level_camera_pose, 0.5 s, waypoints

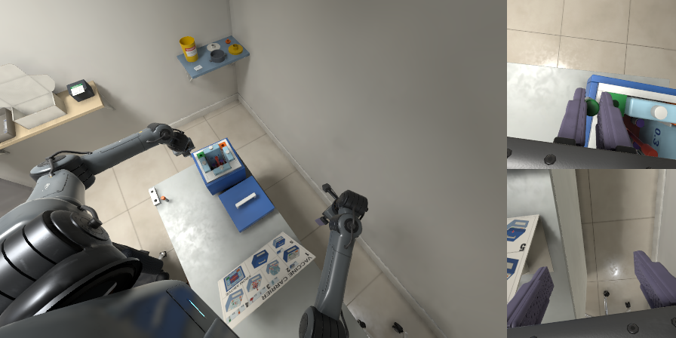R 315 781 153, -1 100 3, 78 -1 63, 94. L -345 802 484, -20 91 37, 87 -1 49, 17. Base. Camera 1071, 0 91 42, 100 0 0
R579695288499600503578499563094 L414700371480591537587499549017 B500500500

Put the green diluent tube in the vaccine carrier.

L425703377480591537587499549011
